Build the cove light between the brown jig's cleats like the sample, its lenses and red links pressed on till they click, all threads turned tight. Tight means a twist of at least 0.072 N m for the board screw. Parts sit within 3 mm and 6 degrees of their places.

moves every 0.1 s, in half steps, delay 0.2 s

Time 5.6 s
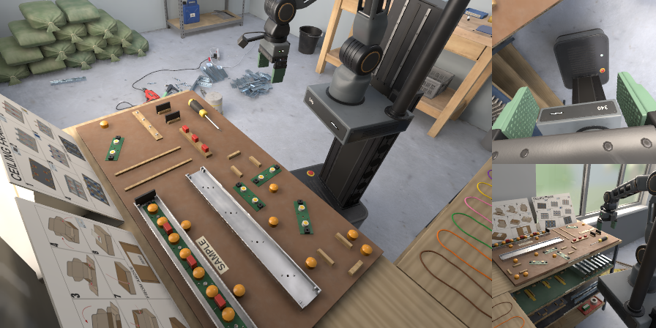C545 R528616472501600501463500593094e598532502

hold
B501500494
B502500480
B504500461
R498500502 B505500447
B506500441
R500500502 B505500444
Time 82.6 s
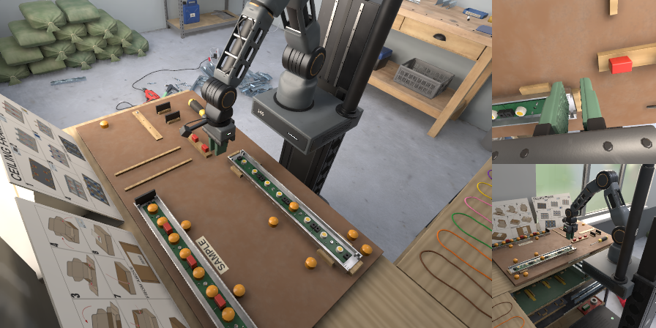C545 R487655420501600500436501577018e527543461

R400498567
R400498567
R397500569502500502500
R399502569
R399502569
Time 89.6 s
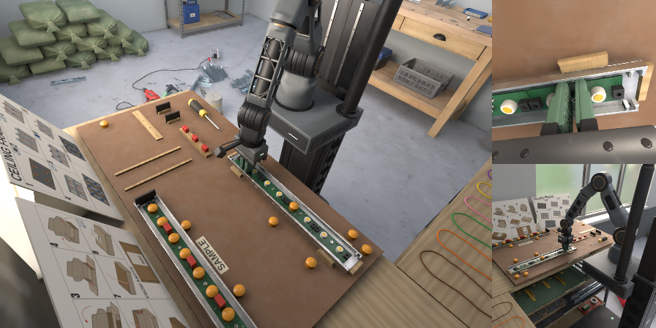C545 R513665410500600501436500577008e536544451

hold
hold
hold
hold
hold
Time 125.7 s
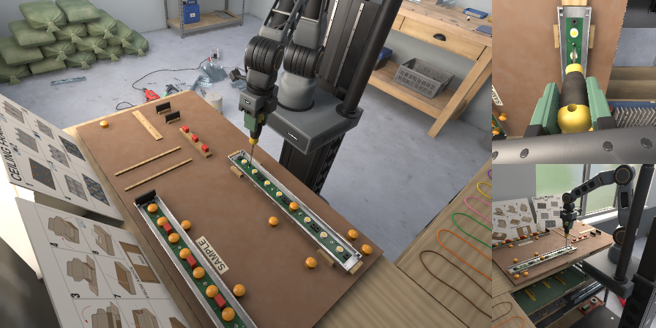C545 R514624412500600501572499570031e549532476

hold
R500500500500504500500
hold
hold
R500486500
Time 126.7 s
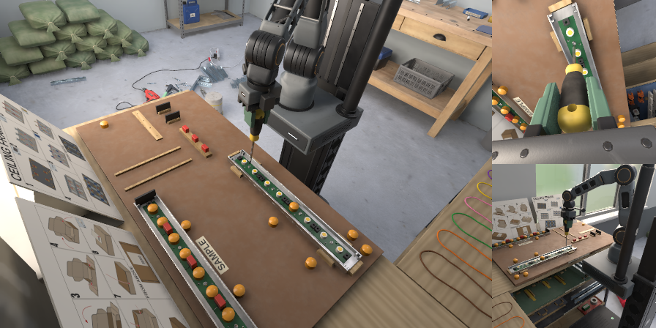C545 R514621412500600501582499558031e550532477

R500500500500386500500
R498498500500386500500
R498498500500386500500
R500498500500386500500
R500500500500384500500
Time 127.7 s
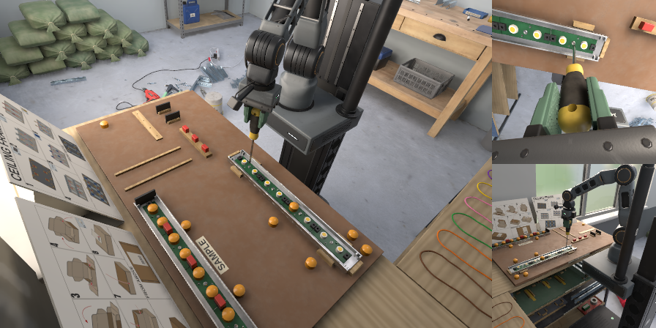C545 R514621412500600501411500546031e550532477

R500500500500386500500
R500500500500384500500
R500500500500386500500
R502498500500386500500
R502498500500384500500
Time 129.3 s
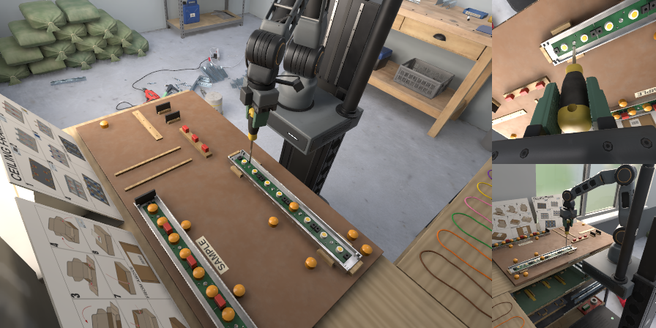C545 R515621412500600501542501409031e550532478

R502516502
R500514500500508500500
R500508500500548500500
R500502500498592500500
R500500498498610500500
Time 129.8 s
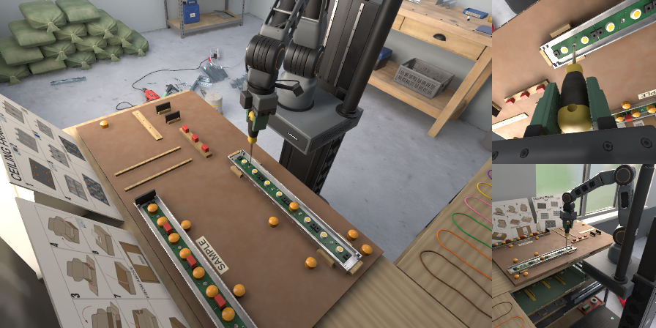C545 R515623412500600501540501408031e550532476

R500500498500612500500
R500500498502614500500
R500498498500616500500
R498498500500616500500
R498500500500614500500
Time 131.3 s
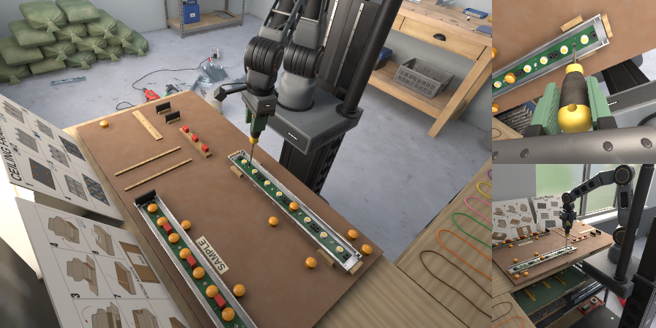C545 R514624411501600501471499596031e549532476

R500500500500614500500
R500500502500614500500
R500500502500614500500
R500500502500608500500
R502500500500566502500
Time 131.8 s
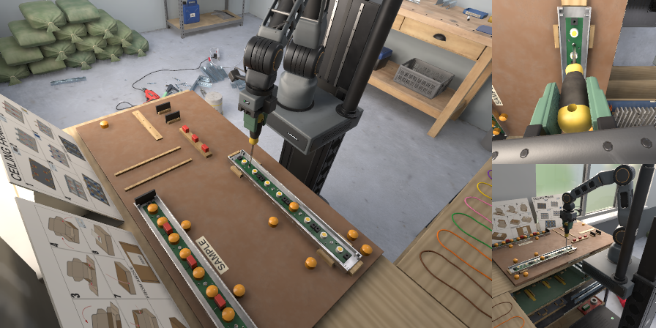C545 R514624412501600501572499570031e549532476

R500498500500522502500
R500498500500504500500
hold
R500498500500494500500
R500490500500468500500
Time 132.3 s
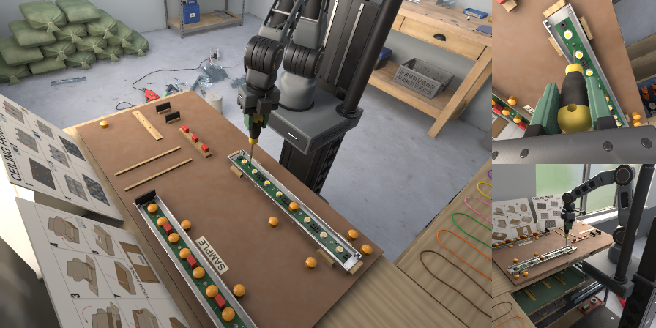C545 R514624412501600501594499535031e549532476

R500482498500436500500
R500486498500408500500
R500496500500390500500
R498500500500384500500
R500500500500382500500
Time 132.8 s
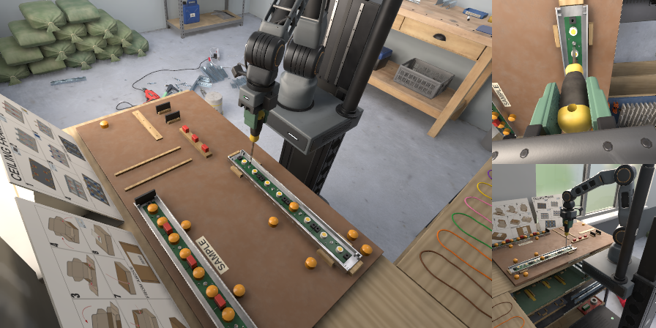C545 R514622412501600501561499579031e550532477

R500502500500382500500
R500502498500382500500
R500500498500382500500
R502500500500382500500
R502500500500380500500
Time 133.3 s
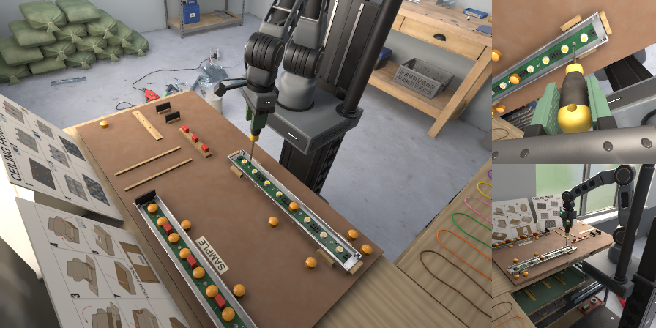C545 R514622411500600501456499590031e550532477

R500500500500382500500
R500500500500382500500
R500500500500382500500
R502500500500382500500
R502500500500382500500
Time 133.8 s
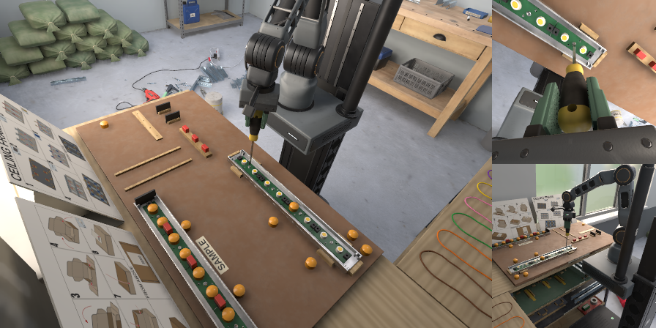C545 R514622411500600501400500499031e550532477

R500500502500380500500
R500500502500380500500
R500500502500382500500
R500502502498382500500
R500508502498382500500
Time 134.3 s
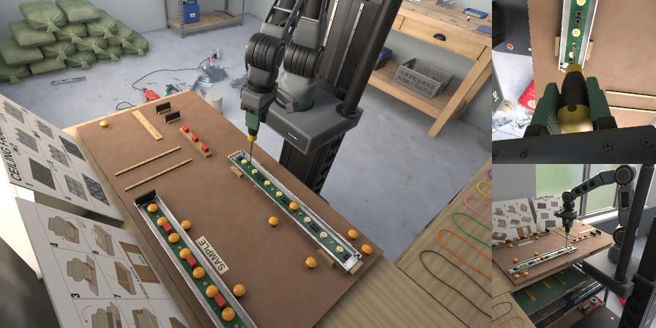C545 R515622412500600501458501409031e550532477

R500512500500398500500
R500508500500480500500
R500502500500566500500
R500502500500606500500
R500502498500614500500
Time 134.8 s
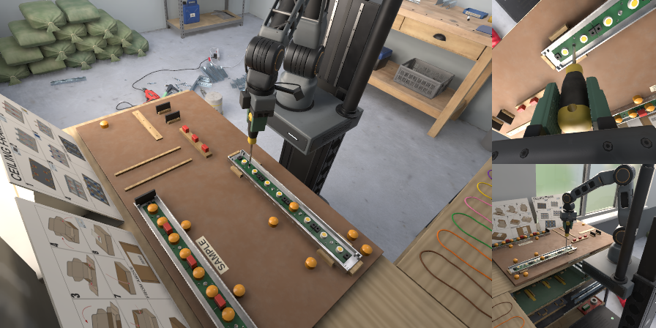C545 R515624412501600501525501403031e549532476

R500502498500616500500
R500502498500616500500
R498502500500614500500
R498502500500614500500
R498500500500614500500
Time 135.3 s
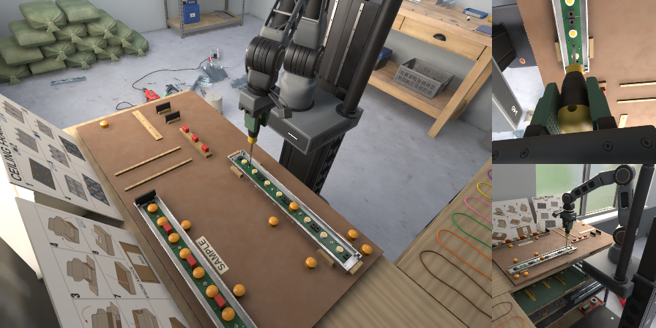C545 R515624411500600501421500438031e549532476

R498500500500616500500
R498500500500614500500
R498500500500614500500
R498500500500614500500
R500500500500616500500
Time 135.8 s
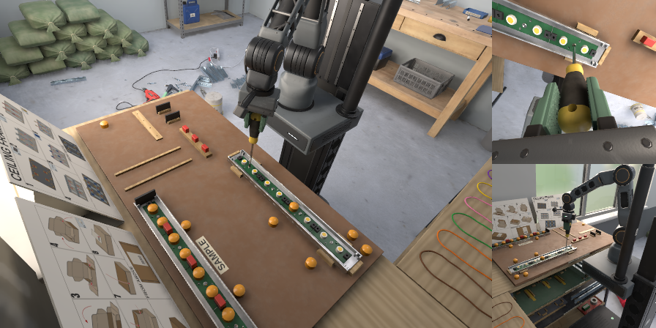C545 R514624411500600501409500541031e549532476

R500500500500614500500
R500500500500614500500
R500500502500614500500
R500500502500614500500
R500500502500614500500
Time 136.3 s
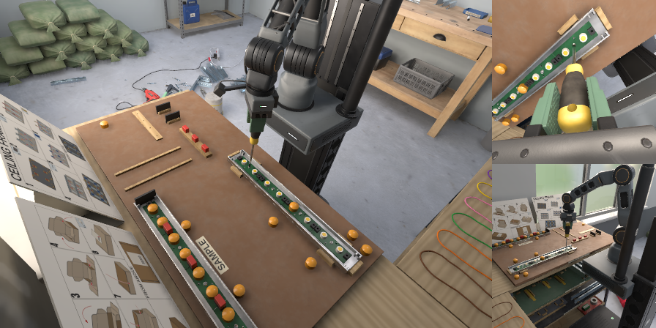C545 R514625411500600501494499600031e549532476

R500500500500614500500
R500500500500614500500
R500500500500608500500
R500500502500566500500
R500500500498524500500
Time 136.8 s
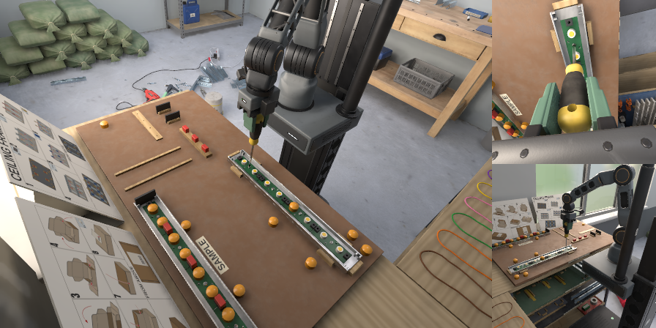C545 R514625412500600501579499561031e549532476

R500500500
R500500500500500500500
R500498500500494500500
R500490500500466500500
R500482500500434500500
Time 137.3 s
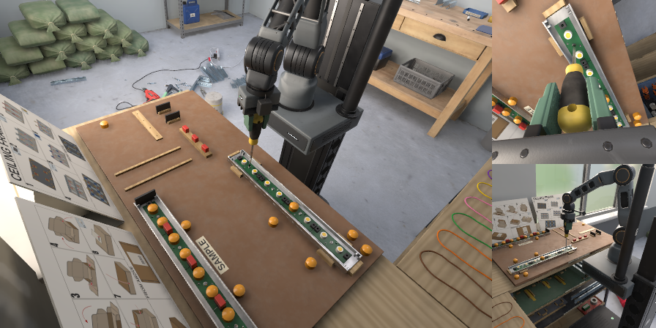C545 R514625412501600501593499536031e549532476

R500486498500408500500
R500496498500390500500
R498502500500384500500
R500502500500384500500
R500500500500382500500
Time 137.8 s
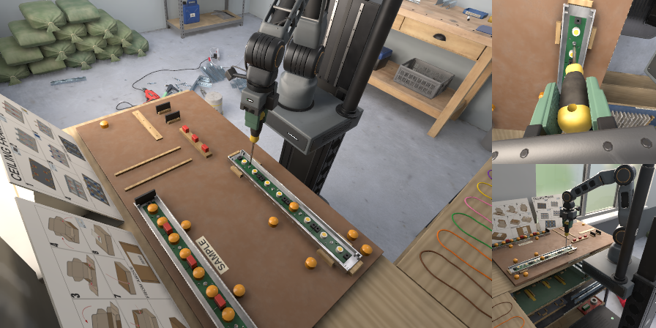C545 R514622412500600501552499586031e550532477

R500500500500380500500
R500500500500382500500
R500500500500382500500
R502500500500382500500
R502500500500382500500
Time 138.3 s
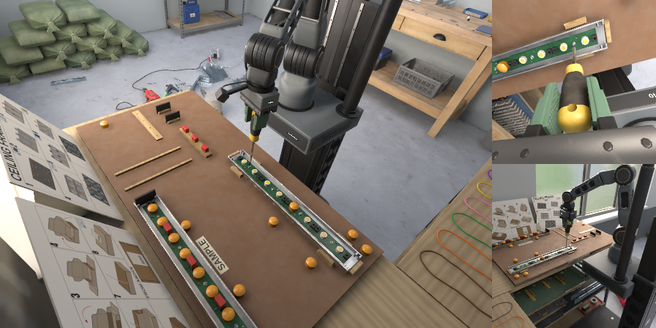C545 R514622411500600501437500578031e550532477

R500500500500382500500
R500500500500382502500
R500500500500382502500
R502500500500380500500
R500500500500382500500
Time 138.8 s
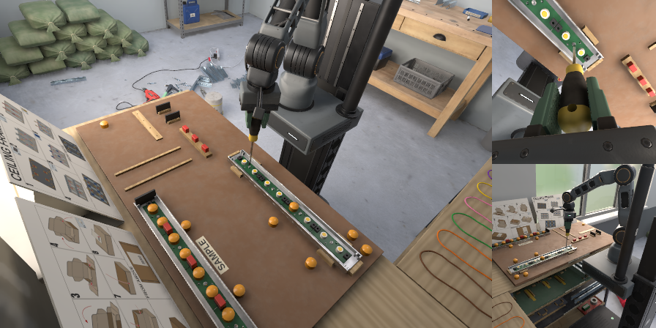C545 R515623411500600501403500477031e550532477

R500500502500382500500
R500500502500382500500
R500502500500382500500
R500508500500380500500
R500512502500398500500
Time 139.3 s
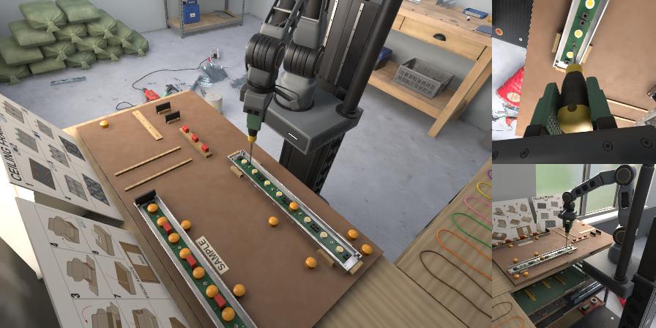C545 R515623412500600500478501402031e550532477

R500510500500480500500
R500504500500566500500
R500502500500608500500
R500502500500616500500
R500502498500616500500
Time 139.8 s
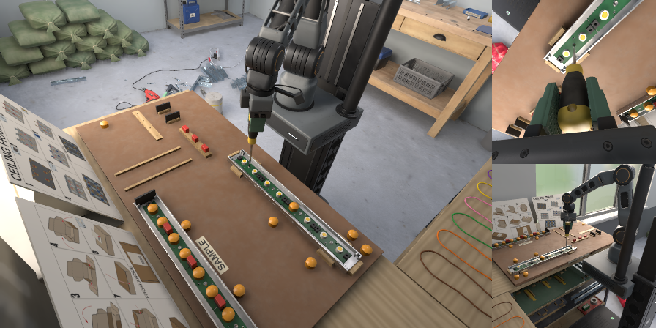C545 R515625412500600501508501400031e549532476

R500502498500616500500
R498502500500618500500
R498502500500618500500
R498502500500618500500
R500502500500616500500
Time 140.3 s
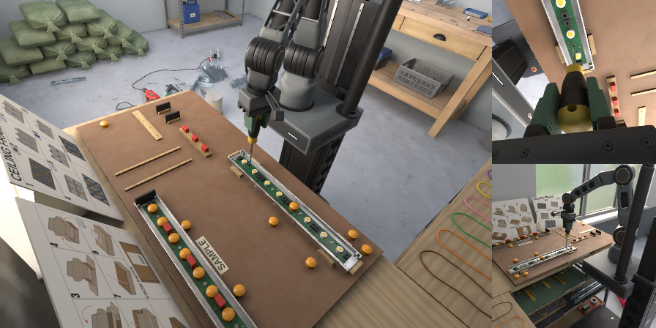C545 R515625412500600501416501446031e549532476

R500502500500616500500
R498502500500618500500
R498502500500618500500
R498502500500616500500
R500504500500616500500
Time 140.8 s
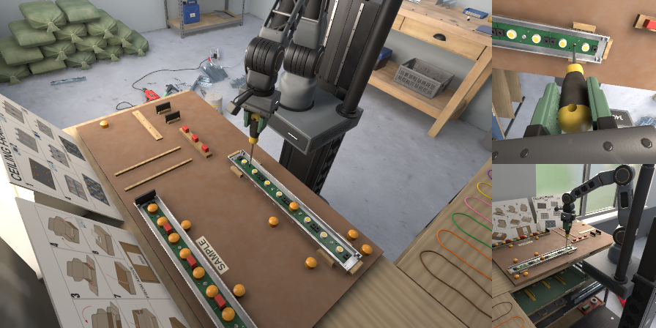C545 R514625411500600501420500559031e549532476

R500504502500616500500
R500504502500616500500
R500504502500618500500
R500504500500616500500
R500504500500616500500
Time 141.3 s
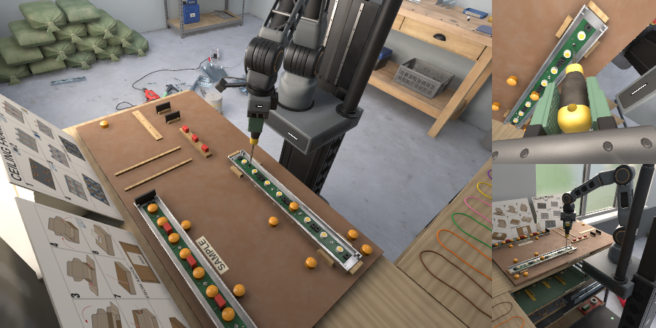C545 R514625412500600501515499599031e549532476

R500504500500616498500
R500504502500608500500
R500504502500570500500
hold
R500504500500506500500
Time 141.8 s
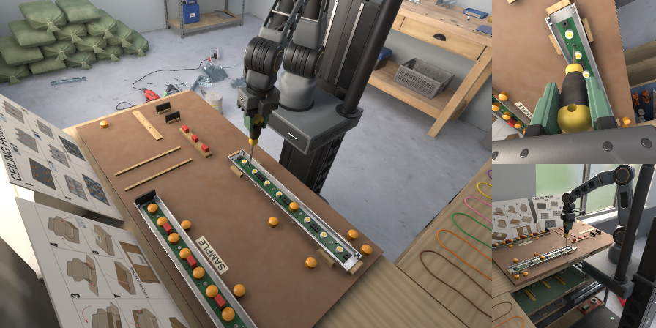C545 R514625412500600501592499540031e549532476

hold
hold
R500494500500468500500
R500486500500432500500
R500486500500406500500
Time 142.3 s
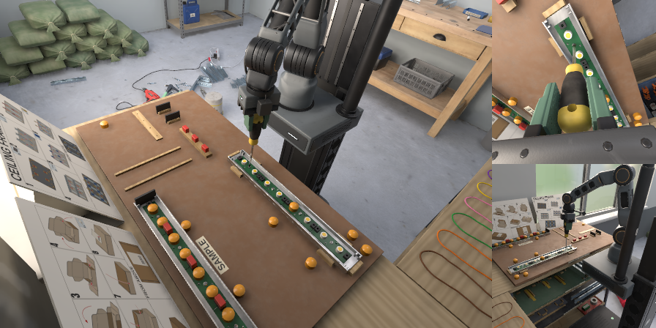C545 R514625412500600501593499538031e549532476

R498496500500390500500
R498504498500384500500
R500506498500382500500
R502508500500382500500
R500512500500398500500
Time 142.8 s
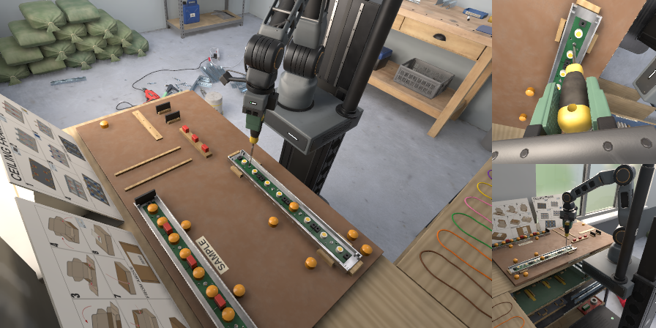C545 R514623412500600501522499598031e549532476

R500510500500480500500
R500506500500570500500
R500506500500610498500
R500506502500618498500
R500506502500620500500
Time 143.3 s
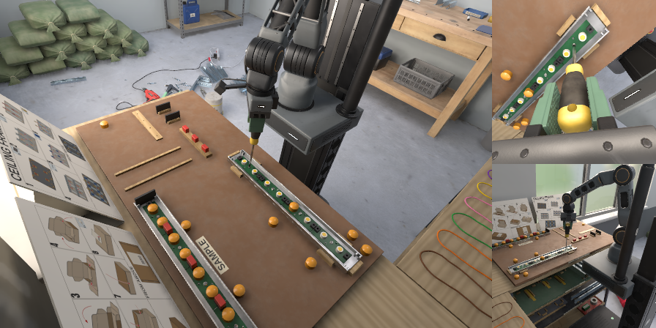C545 R514625412500600501504499600031e549532476

R500506502500620500500
R500506500500620498500
R500506500500612500500
R502506500500572500500
R500506500500528500500
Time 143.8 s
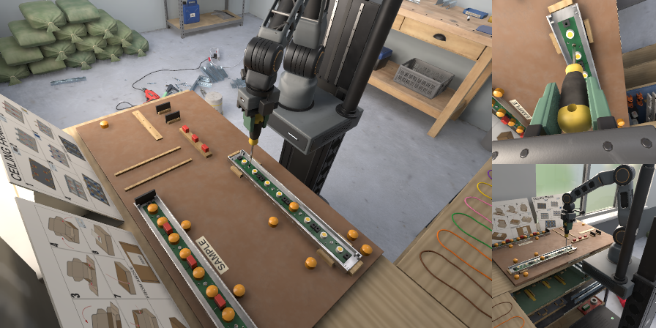C545 R514625412501600501591499542031e549532476

R500506500
hold
R500506500500500500500
R500504500500494500500
R500504500500484500500
R500494500500474500500
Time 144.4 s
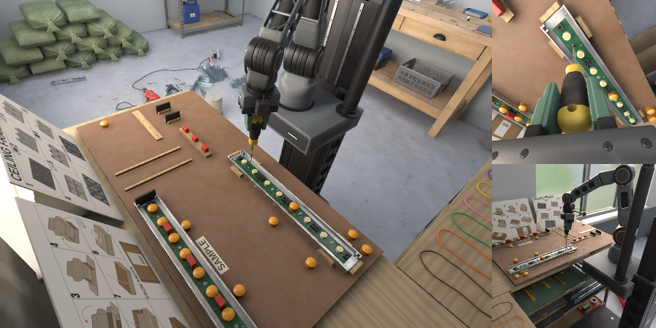C545 R514625412500600501598499522031e549532476

R500486500500464500500
R500488500500434500500
R500496500500402500500
R498500500500390500500
R498502500500388498500
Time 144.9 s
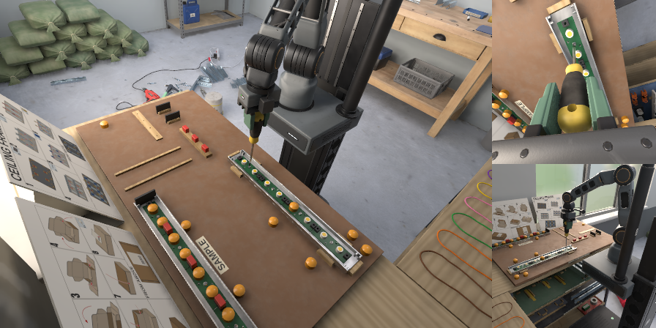C545 R514623412500600501584499554031e550532476

R500502500500388498500
R500500498500386500500
R500500498500386500500
R500500500500388500500
R500502500500388500500
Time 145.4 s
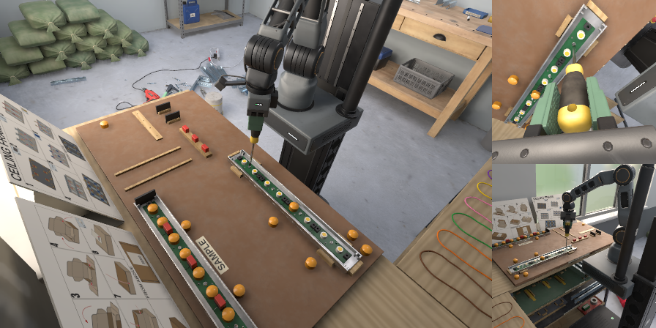C545 R514623412501600501505499600031e549532476

R502502500500386500500
R502502500500386500500
R500502500500388500500
R500506500500388500500
R500512500500402500500
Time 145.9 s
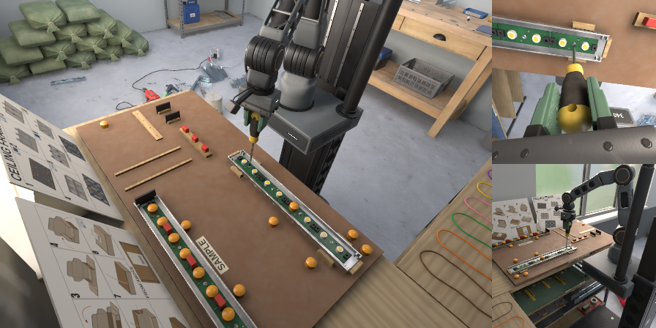C545 R514624411500600501414500551031e549532476

R500510500500482500500
R500510500500568500500
R500510500500606500500
R498508500500606500500
R498508500500568500500
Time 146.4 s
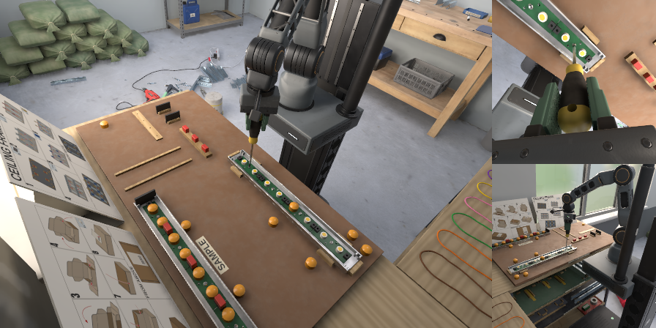C545 R515625411500600501400500506031e549532475

hold
hold
R500508500500502500500
R500508500500510500500
R500508502500544500500
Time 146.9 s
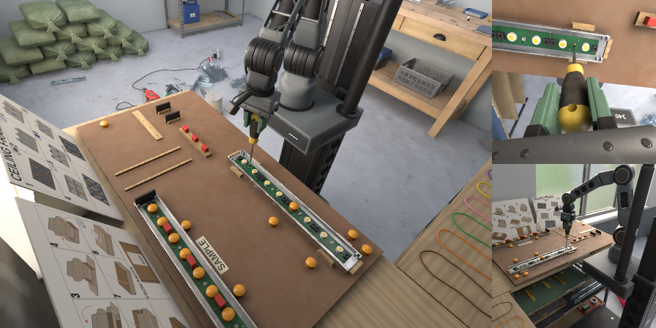C545 R514625411500600501415500553031e549532475

R500508502500582500500
R498508502500602500500
R498508500502600500500
R500508500502562500500
R500508502500524500500
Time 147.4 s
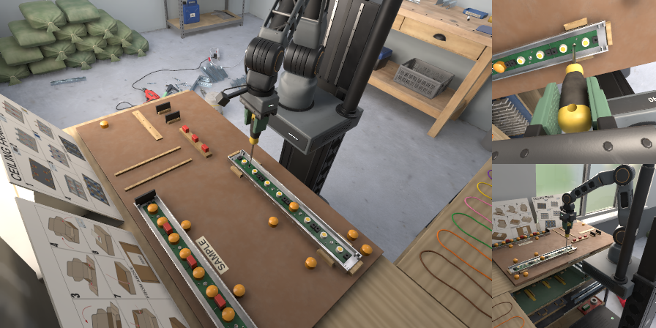C545 R514625412500600501452499588031e549532475

R500508502
hold
R500508500502508500500
R500508500500544500500
R500508502500582500500
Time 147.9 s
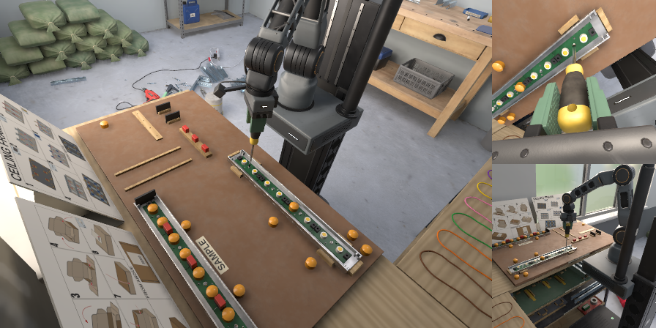C545 R514625412500600501478499598031e549532475

R500508502500602500500
R500508502500600500500
R500508500500562500500
R500508500500522500500
hold
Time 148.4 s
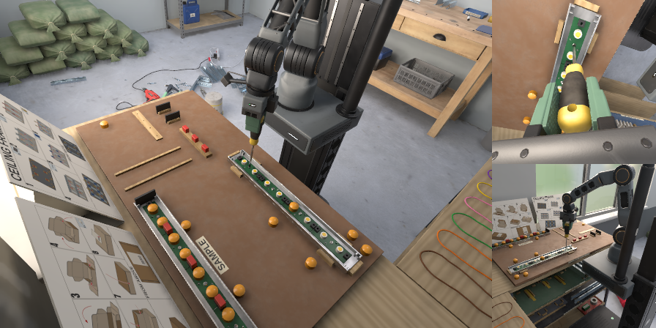C545 R514625412500600501545499589031e549532476

R500508500500502500500
hold
R500508500500508498500
R500508500500544498500
R500508500500584500500
R502508502500602500500
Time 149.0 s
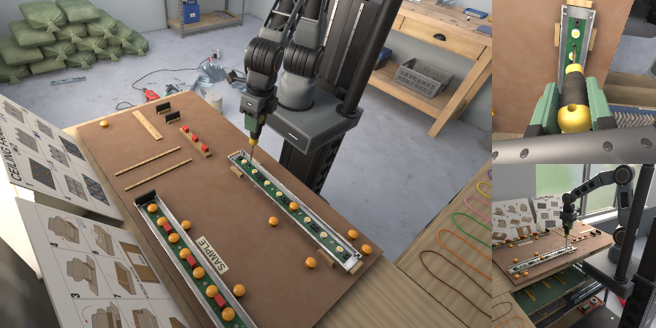C545 R514625412500600501555499584031e549532475

R500508502500598500500
R500508500500562500500
R500508500500524500500
hold
hold
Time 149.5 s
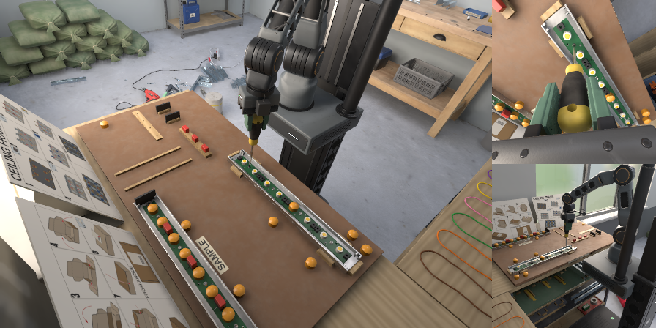C545 R514625412500600501596499527031e549532476

R500506500500494500500
R500504500500484500500
R500496500500476500500
R500488500500464500500
R500488500500432500500
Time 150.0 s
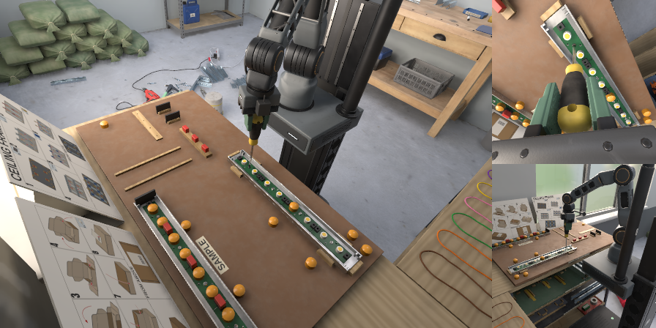C545 R514625412500600501597499526031e549532476

R498496500500402500500
R498500498500390500500
R498500498500388498500
R500500500500388500500
R500502500500386500500
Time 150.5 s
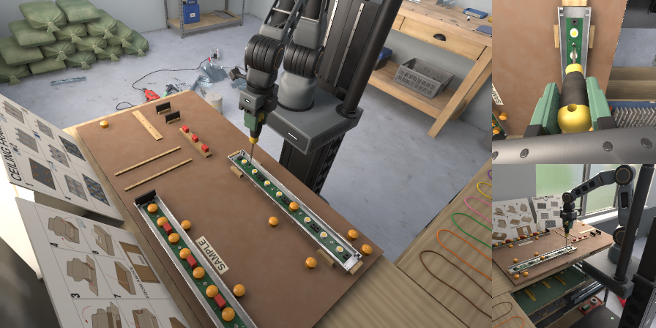C545 R514623412500600501555499584031e549532476

R500502500500386500500
R500502498500386500500
R500500500500386500500
R500500500500386500500
R500500500500388500500
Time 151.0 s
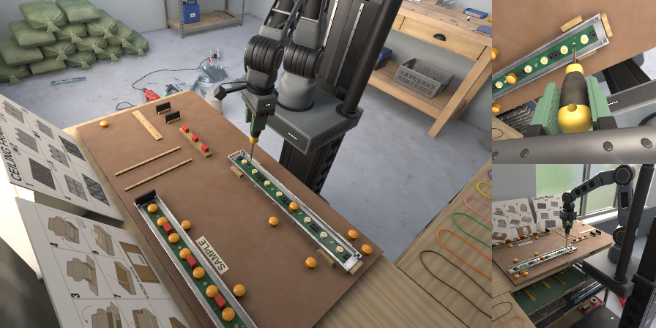C545 R514624411500600501453499588031e549532476

R502502500500388500500
R502508500500388500500
R500514500500402500500
R500510500500480500500
R500510500500566500500
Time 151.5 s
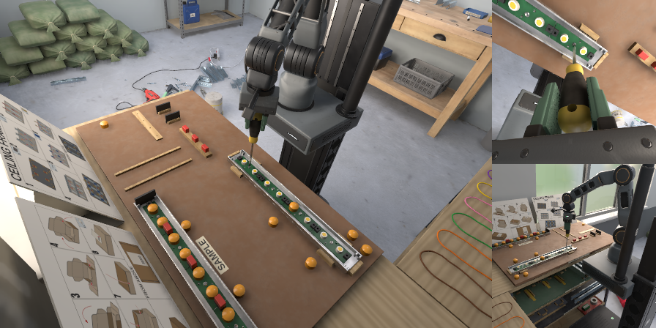C545 R515625411500600501400500501031e549532476

R500510500502606500500
R498510500500608500500
R498508502500568500500
R500508502500526500500
R500508500
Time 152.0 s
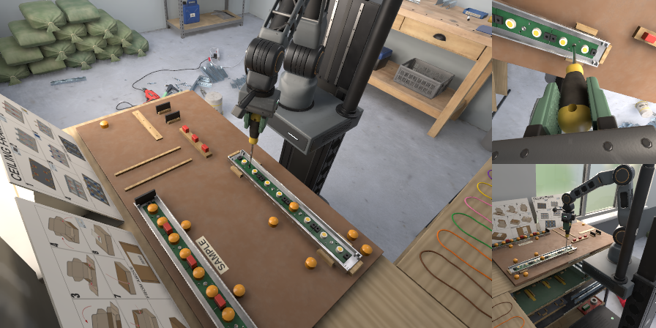C545 R514625411500600501410500544031e549532475

hold
R500508500500508500500
R500508500500544500500
R500508502500584500500
R498508502500602500500
